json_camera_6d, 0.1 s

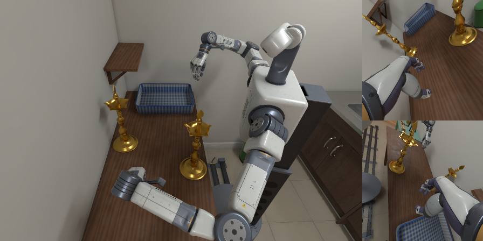R 110 -269 1169, -3 77 63, -55 52 -66, 40, tips 15 20 124, 24 74 125, 6 74 125, -10 40 66, -22 39 59. L -163 271 787, -2 75 66, 10 66 -74, 62, tips 15 -8 124, 24 -85 125, 6 -86 126, -10 -40 66, -22 -39 59. Base. Camera 1721, 4 -76 -64
{"right": {"position": [0.110, -0.269, 1.169], "rotation": [0.837, 0.368, -0.404, -0.546, 0.517, -0.660], "gripper": 0.040, "thumb": [0.015, 0.020, 0.124], "index": [0.024, 0.074, 0.125], "middle": [0.006, 0.074, 0.125], "ring": [-0.010, 0.040, 0.066], "little": [-0.022, 0.039, 0.059]}, "left": {"position": [-0.163, 0.271, 0.787], "rotation": [0.995, -0.045, 0.088, 0.096, 0.662, -0.744], "gripper": 0.062, "thumb": [0.015, -0.008, 0.124], "index": [0.024, -0.085, 0.125], "middle": [0.006, -0.086, 0.126], "ring": [-0.010, -0.040, 0.066], "little": [-0.022, -0.039, 0.059]}, "base": [0.000, 0.000, 0.000]}

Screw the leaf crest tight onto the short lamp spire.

{"right": {"position": [0.110, -0.280, 1.204], "rotation": [0.807, 0.396, -0.437, -0.589, 0.503, -0.633], "gripper": 0.040, "thumb": [0.015, 0.020, 0.124], "index": [0.024, 0.074, 0.125], "middle": [0.006, 0.074, 0.125], "ring": [-0.010, 0.040, 0.066], "little": [-0.021, 0.039, 0.059]}, "left": {"position": [-0.167, 0.272, 0.781], "rotation": [0.995, -0.027, 0.091, 0.086, 0.655, -0.751], "gripper": 0.062, "thumb": [0.015, -0.008, 0.124], "index": [0.023, -0.085, 0.125], "middle": [0.006, -0.086, 0.126], "ring": [-0.010, -0.040, 0.066], "little": [-0.021, -0.039, 0.059]}, "base": [0.000, 0.000, 0.000]}
